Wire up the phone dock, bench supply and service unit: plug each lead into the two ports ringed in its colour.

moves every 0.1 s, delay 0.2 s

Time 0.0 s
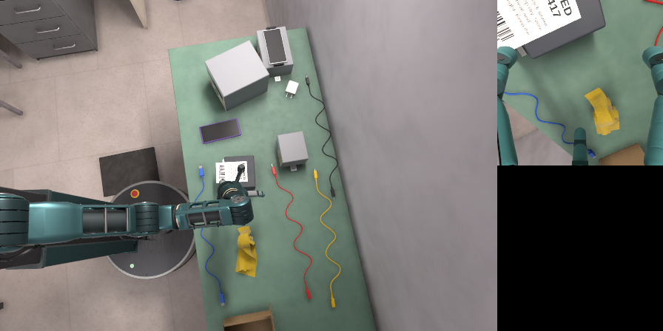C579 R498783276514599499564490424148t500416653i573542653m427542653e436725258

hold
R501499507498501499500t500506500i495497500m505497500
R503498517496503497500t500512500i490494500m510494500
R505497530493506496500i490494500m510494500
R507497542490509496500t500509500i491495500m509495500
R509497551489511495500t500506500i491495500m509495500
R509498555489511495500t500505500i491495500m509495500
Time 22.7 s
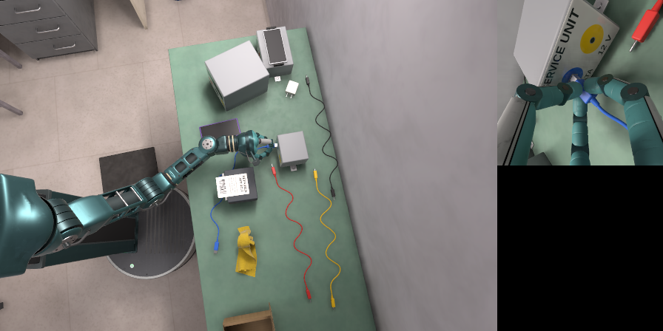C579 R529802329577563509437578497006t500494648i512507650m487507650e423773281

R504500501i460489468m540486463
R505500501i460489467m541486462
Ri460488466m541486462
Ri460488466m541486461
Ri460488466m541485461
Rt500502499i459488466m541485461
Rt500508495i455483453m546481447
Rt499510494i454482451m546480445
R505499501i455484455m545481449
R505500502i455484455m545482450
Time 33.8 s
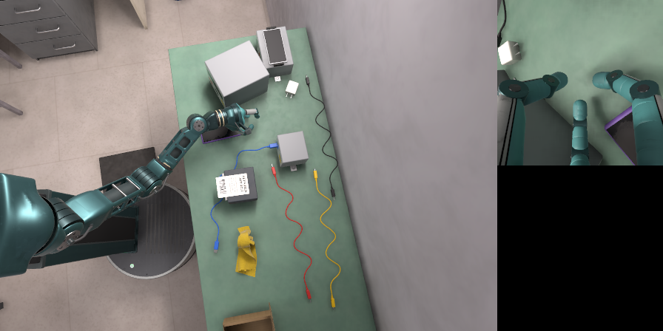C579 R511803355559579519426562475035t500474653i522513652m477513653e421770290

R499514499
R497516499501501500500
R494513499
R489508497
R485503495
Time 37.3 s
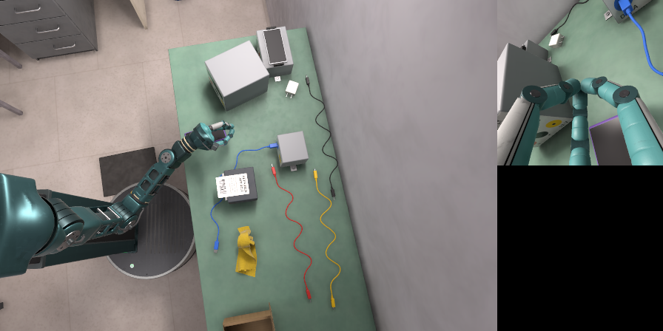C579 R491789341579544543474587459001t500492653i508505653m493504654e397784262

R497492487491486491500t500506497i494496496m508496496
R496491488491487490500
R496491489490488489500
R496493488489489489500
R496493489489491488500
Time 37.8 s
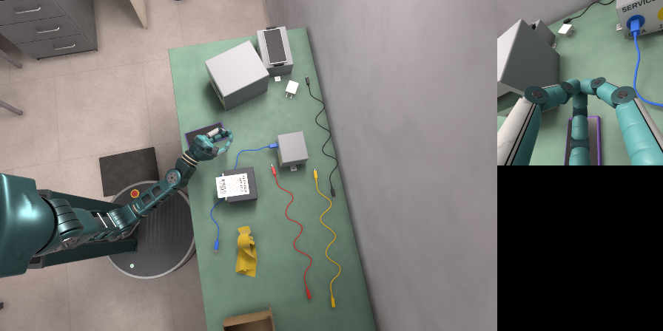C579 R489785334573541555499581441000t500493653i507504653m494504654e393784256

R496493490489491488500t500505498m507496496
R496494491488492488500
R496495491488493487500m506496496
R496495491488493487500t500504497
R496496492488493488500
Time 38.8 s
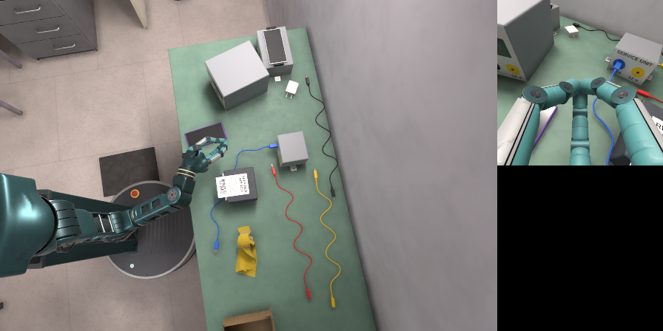C579 R485779324574534559548536420000t500492653i507504653m494504653e391784254

R498499493488495488500
R499500494487495487500
R499499494487495487500
R499500494487495488500
R500500493486495488500
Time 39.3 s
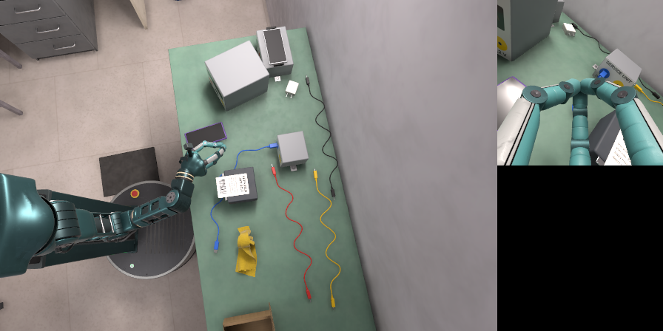C579 R484779321575530558560503420000t500492653i507504653m494504653e391784254

R500500494486496488500m505497497
R500500494487496488500
R500500494487495488500t500503498
R501501494486495488500
R501501494486495488500
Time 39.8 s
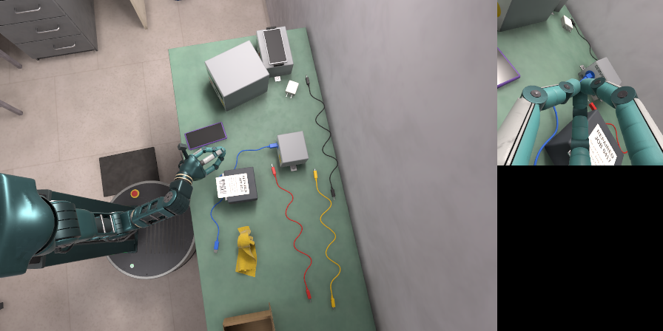C579 R483779317577528557564470429000t500492653i507504653m493504653e392784254

R500500495486495488500
R500500495486495489500
R501500495486495489500
R501500494486496489500
R501500494486496489500
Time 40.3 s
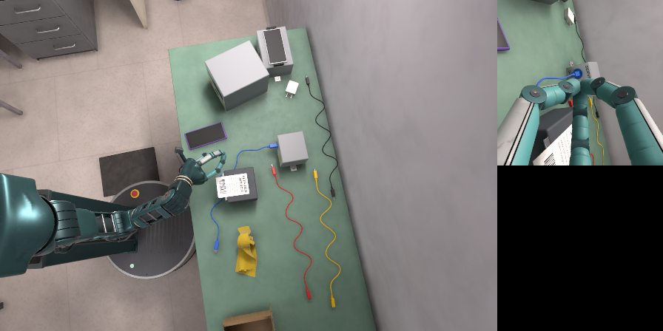C579 R484779314577526558560440447000t500492652i507504653m494504653e394784255

R501500494486495489500
R501500495485495489500i495497497
R501500495485495489500
R501499495485495490500
R501500495485495490500
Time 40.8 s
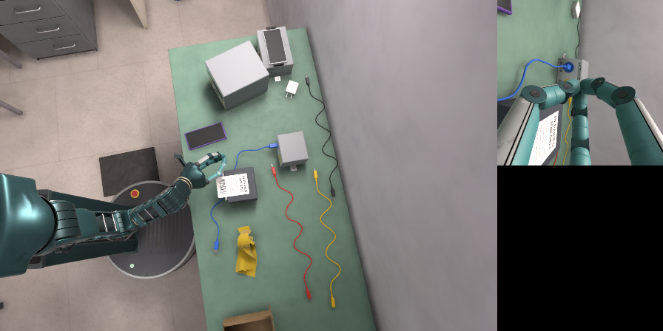C579 R484779311577526557549417472000t500492652i507504653m494504653e395784255

R501499495485495490500
R500499494485495491500
R500499495486495491500
R501499496487495492500
R501499496488496493500
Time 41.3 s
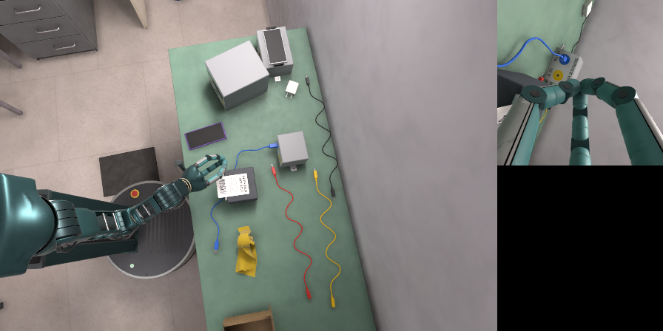C579 R484779308577529557534406501000t500492652i507504653m494504653e396784256

R500499497490497494500
R500499498492497495500
R500500498
hold
hold
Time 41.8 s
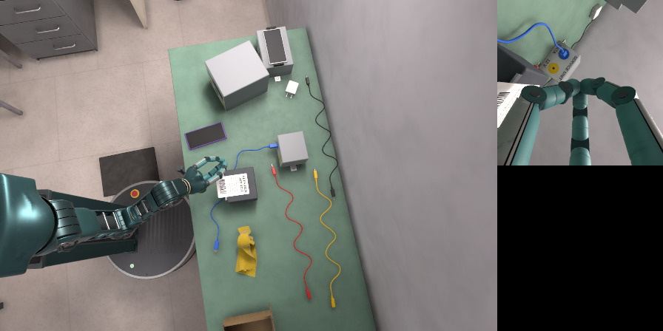C579 R484778307576531557523405521000t500492652i507504653m494504653e397784257

hold
R500500499496499498500m504497497
R500499498492497496500
R500498497490496495500
R500498496489496494500
R499499495487496493500
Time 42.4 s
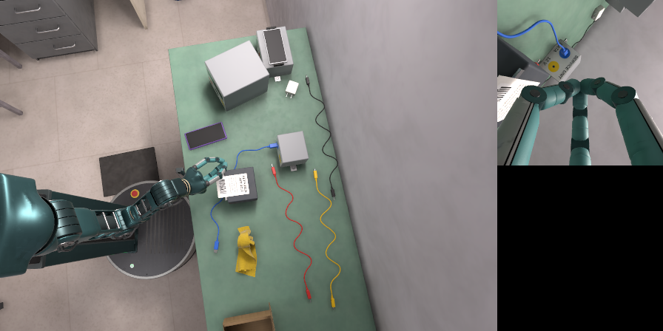C579 R484778306576533557520406527000t500492652i507504653m493504653e397784257

R499499495485495493500
R498498495484494494500
R499498494484495494500
R498499494484495493500
R498499494484495494500
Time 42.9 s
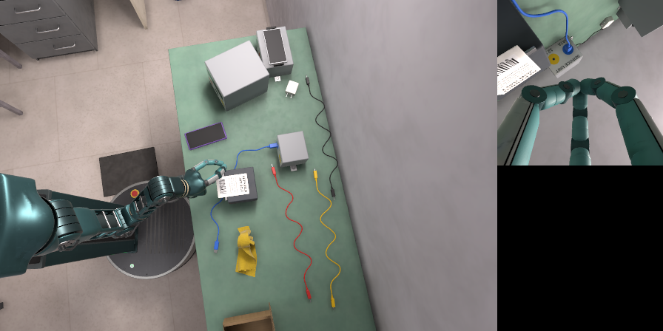C579 R484778303574538555506414551000t500492652i507504653m493504653e398784258

R497498494483495495500
R498498494483495495500
R498499494483495495500
R497499493483495496500
R497498492483495496500
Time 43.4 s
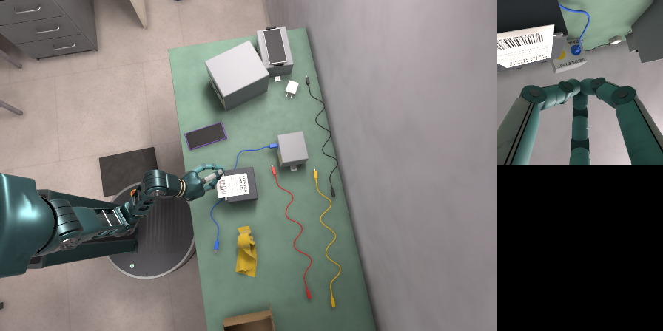C579 R483777300574547549492434575000t500492652i507504653m493504653e398784259

R496498492483495497500
R496499492483495498500
R496499492483496498500
R496499491482496498500
R495500491482496499500
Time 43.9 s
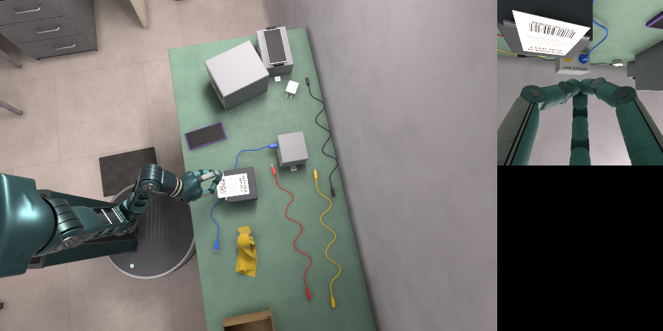C579 R481777296572557539481462591000t500492652i507504653m493504653e399784260

R495500490483496500500
R495499490482496500500
R494499490482497500500t500504498
R494500489482497501500
R494500489482498502500
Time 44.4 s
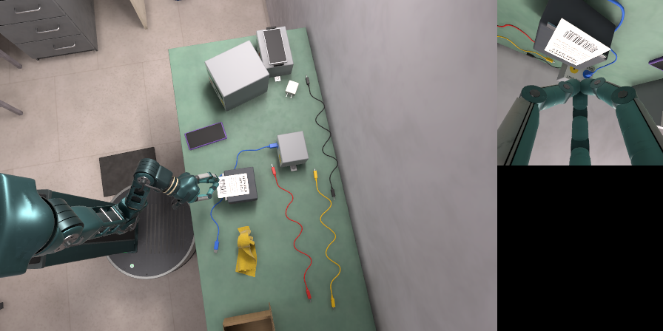C579 R478777290570567524474494596000t500492652i507504653m493504653e398783262

R494499489482498502500
R493499489482498503500
R493499489483498504500
R493498489483499504500
R493498488482499504500i496498497
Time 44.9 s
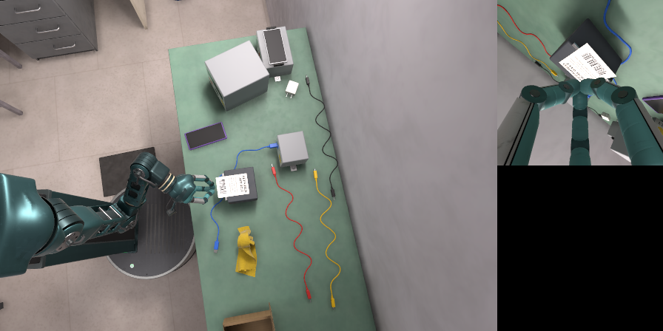C579 R474777283566575503469524592000t500492652i507504653m493504653e398783263

R493499489482500504500
R493499489483500505500
R493498490483500506500
R493498490483501506500
R493498491483502506500i495497498
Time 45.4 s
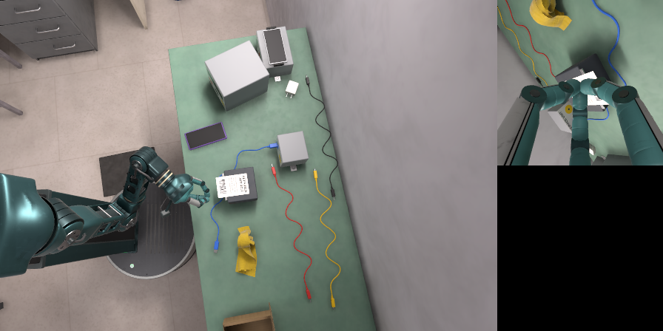C579 R470776277560577479464549579000t500492652i507504652m493504653e398783264

R492498491484502506500
R493498492486502506500
R494499494488502506500
R496499496490502505500
R497499497492502504500
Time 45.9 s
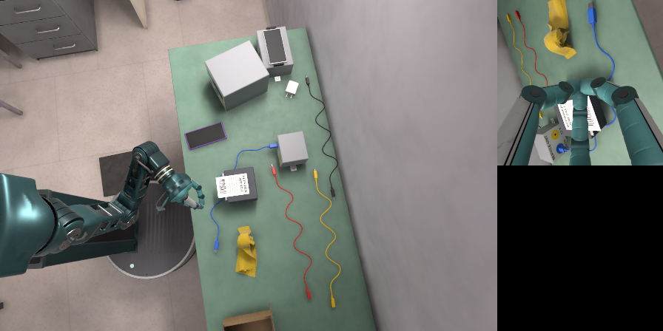C579 R465775271549574454459566563000t500492652i507504653m493504653e399783266

R498499498495501502500
hold
hold
hold
B500500498
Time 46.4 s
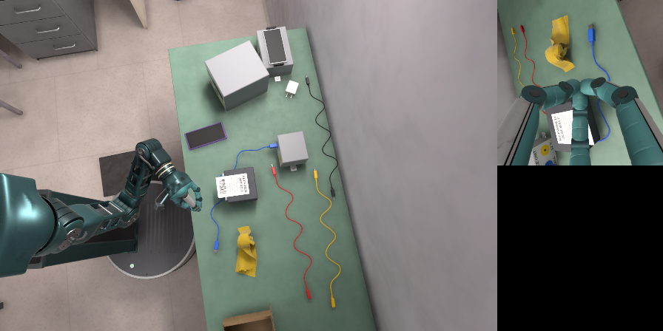C579 R464774269544571444456571556000t500492652i507504653m493504653e399783267

B500500493
B500500486
B500500478
R500500499 B500500470
B500500463
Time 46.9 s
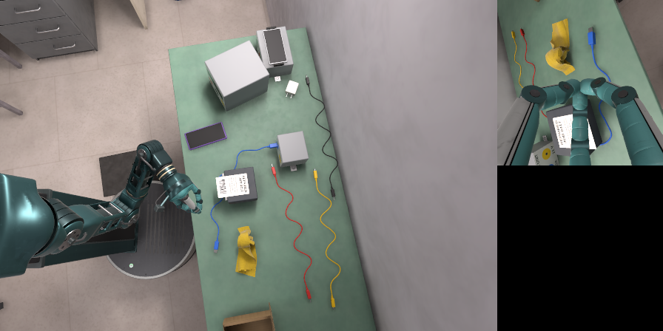C579 R464774267542571443458571557000t500492652i507504653m493504653e399783266

B500500456
B500500450
B500500445
Rt500503498 B500500439
B500500434
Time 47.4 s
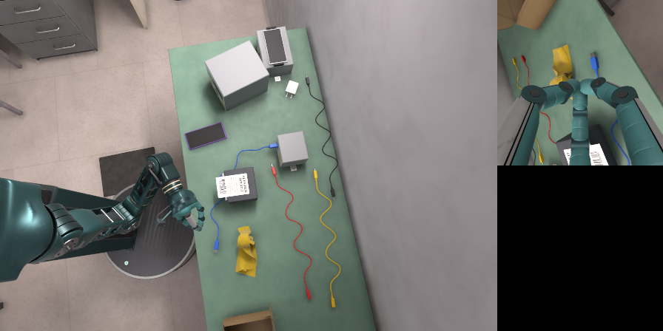C579 R465774252533571437467571563000t500492652i507504653m493504653e401783262

R500500499 B500500429
B500500426
B500500422
B500500419
B500500416
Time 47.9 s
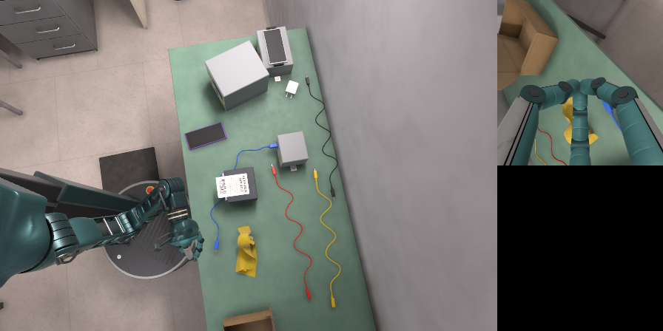C579 R461774227516571431485571569000t500492652i507504653m493504653e402783254

B500500415
B500500415
B500500415
B500500415
B500500417
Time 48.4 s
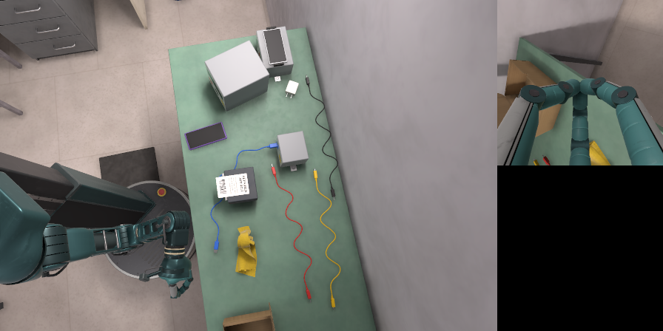C579 R449774200494571430507571570000t500492652i507504653m493504653e400783244

B500500419
B500500422
B500500424
B500500429
B500500433
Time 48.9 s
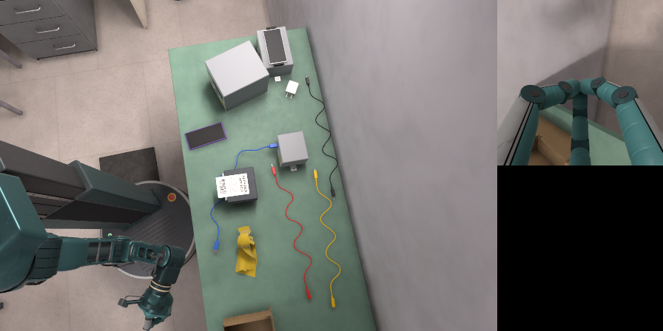C579 R429774179473571435528571565000t500492652i507504653m493504653e396783235

B500500439
B500500445
Rt500504498 B500500451
B500500457
B500500464
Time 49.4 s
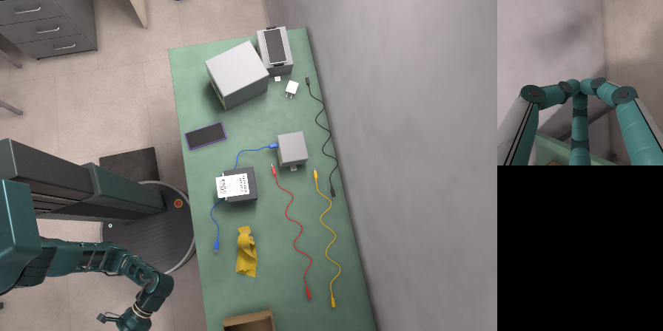C579 R410774168459571443542571557000t500492652i507504653m493504653e391783230

R501500500 B500500471
B500500478
B500500485
R501500501 B500500493
B498500498
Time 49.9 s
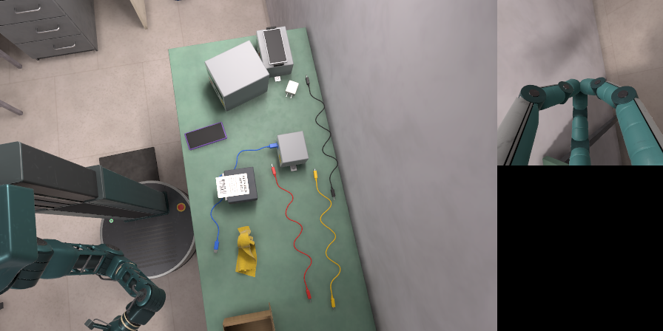C579 R400774164452571448548571552000t500492652i507504653m493504653e388783227

B493500501
B487500501
B481500501
Rt500504499 B474500501
R499499501 B468500501
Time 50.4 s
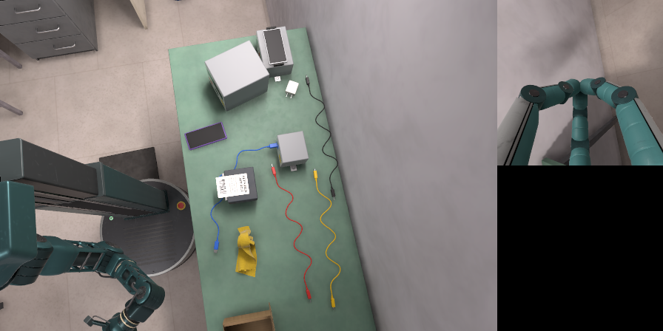C579 R400774167452571448548571552000t500492652i507504653m493504653e387783230

B463500500
B458500500
B452500498
B445500497
B442500501
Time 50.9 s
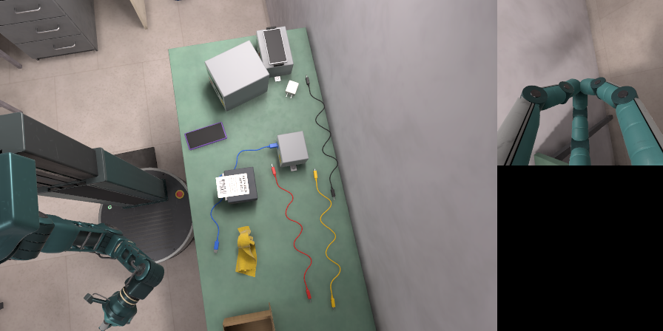C579 R400774182451571449548570553000t500492652i507504653m493504653e384783247

B439500502
B436500502
B434500502
B432500502
B429500498
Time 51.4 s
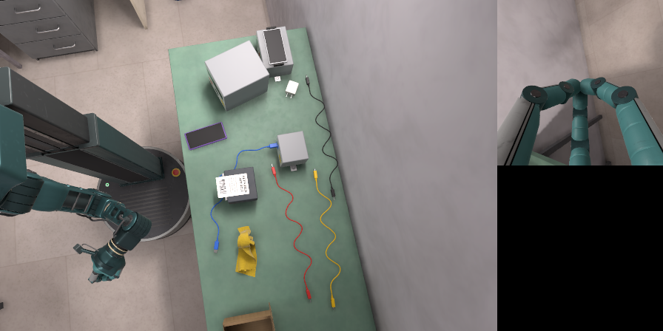C579 R390773218453571448549570551000t500492652i507504653m493504653e375783281

B426500498
Rm504498497 B425500501
B426500502
B427500502
B427500503
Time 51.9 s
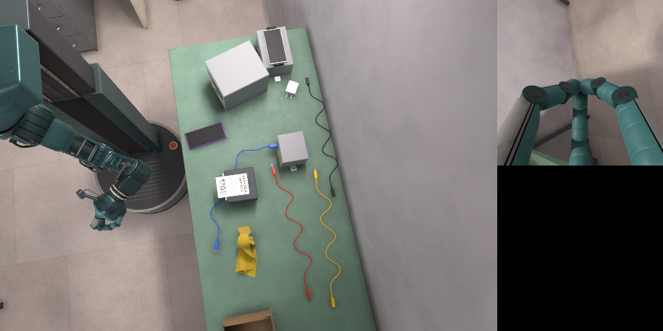C579 R386774260452570447548571551000t500492652i507504653m493504653e368784319

B427500501
B428500501
B432500501
B435500501
B438500503
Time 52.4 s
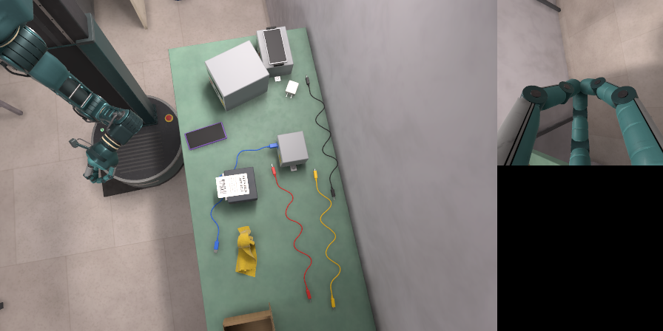C579 R378773297453571447548571551000t500492652i507504653m493504652e363783355

B441500502
B445500501
B450500500
B454500500
R510504493 B459500500
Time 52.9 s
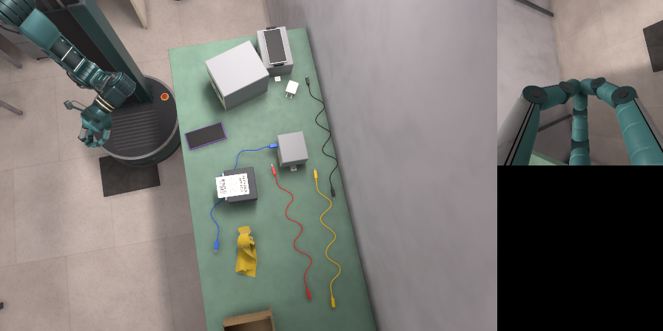C579 R371773329453571447549570552000t500492652i507504653m493504652e360783385

B464500500
B471500500
Rm505497498 B477500500
B483500500
B488500501
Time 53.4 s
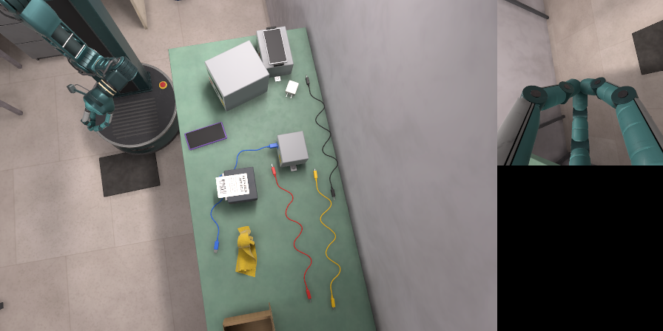C579 R371776341452571449547570554000t500492652i507504653m493504652e358782406

R498495515 B493500501
B498500503
B501500509
B501500517
B500500526
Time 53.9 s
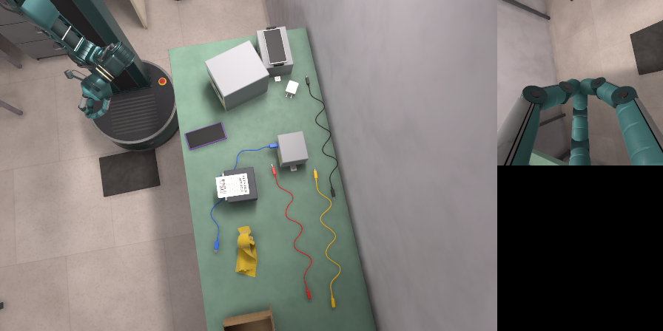C579 R370774351453570447547571552000t500492652i507504653m493504653e355783414

B500500533
B500500540
R501501498 B500500547
R501501497 B500500554
B500500560
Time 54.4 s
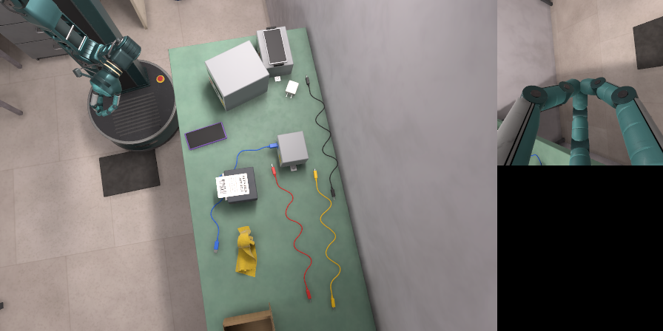C579 R380774355459571442541571558000t500492652i507504653m493504653e358783415

B500500565
B500500570
R500500500 B500500574
B502500578
B503500582
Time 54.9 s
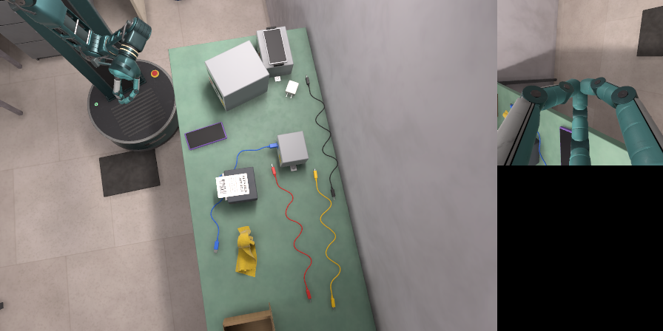C579 R399774368474571434526571566000t500492652i507504653m493504653e363783421

B503499584
B502499585
B501499585
R499503494501499500500 B500499585
B499499584
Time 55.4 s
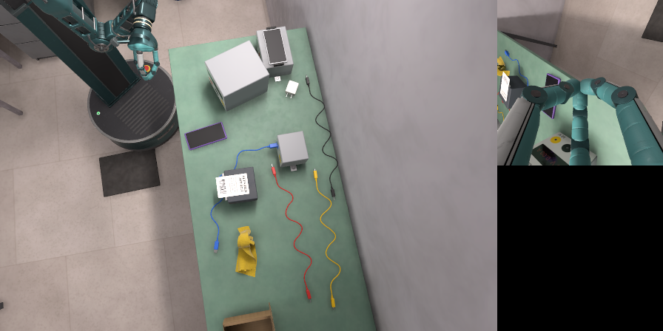C579 R418774390495570429505571570000t500492652i507504653m493504653e367783429

B499499582
R499497506 B498499579
B498499576
B499499572
B500499567
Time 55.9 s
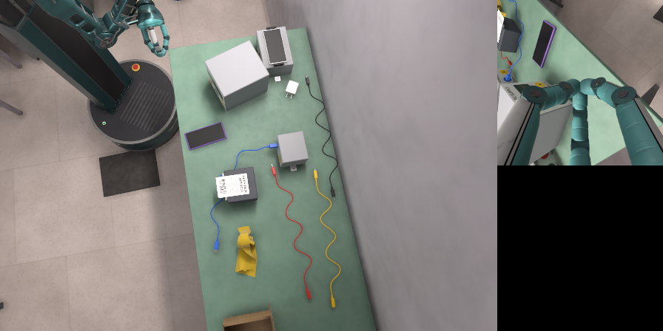C579 R429774415518571432483570569000t500492652i507504653m493504653e369783439

B502499567
B503499564
B503499558
R502501501 B502499551
B501499543
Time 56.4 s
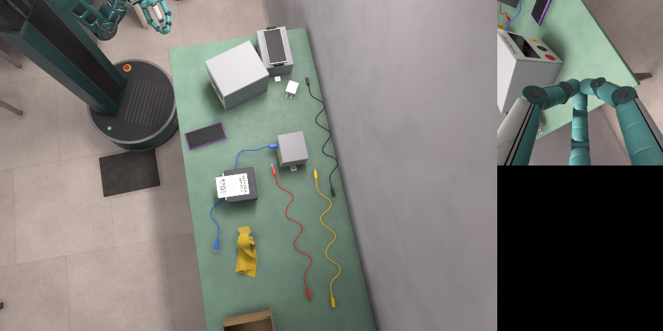C579 R432774437532571437468570563000t500492652i507504653m493504653e368783447

B500499533
B500499524
B500499515
R501500499500501500500
hold
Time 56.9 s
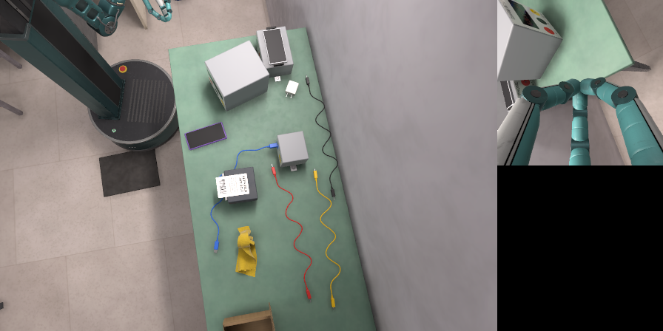C579 R432774448540571442461571559000t500492652i507504653m493504653e368783450

hold
hold
B500500500
R500505500e500505500
R500513500e500513500
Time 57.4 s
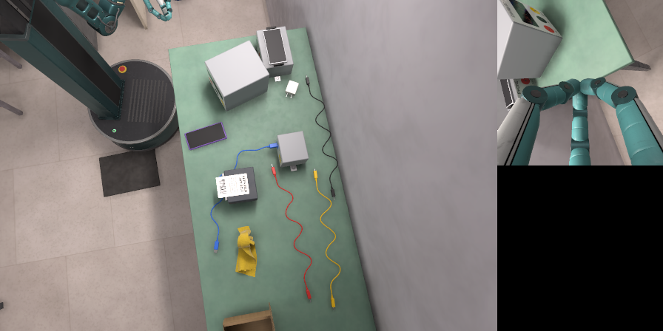C579 R432774449539571441461571559000t500492652i507504653m493504653e368783451

R500521500e500520499
R500525500e499522498
R500526499e498522498
R500523499e499521499
R500520500e500521500
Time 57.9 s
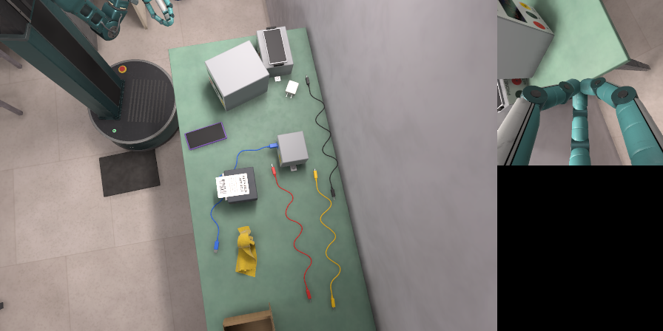C579 R432784449539571441461571559000t500492652i507504653m493504653e367790450

R500515500e502520503
R500507500e503514503
hold
R500500500
hold
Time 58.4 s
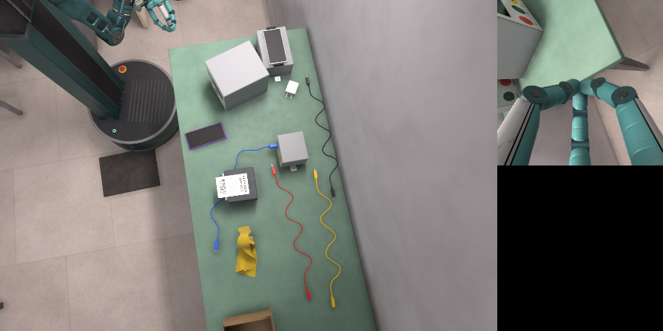C579 R432791449540571442461571559000t500492652i507504653m493504653e368800451

hold
R511500497499503499500
R522499494498506498500
R534499490497508498500
R543499487496508498500
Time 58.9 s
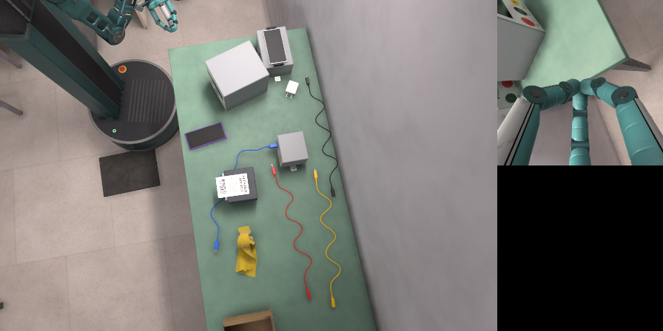C579 R435791448538570440463572559000t500492652i507504653m493504653e369800452

R549498486496509498500
R552497485496510498500
R553498485496511497500
R552500485495511496500
R552504484495509497500
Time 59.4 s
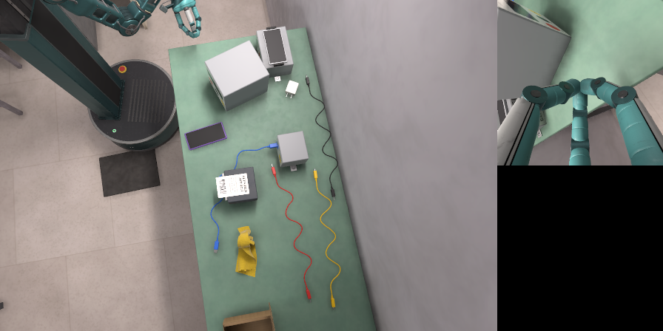C579 R459790440528564429476577559000t500492652i507504653m493504653e386795458

R550509484495508498500
R545514485496506499500
R540518487497504499500
R531517490498502499500
R521512494498501499500
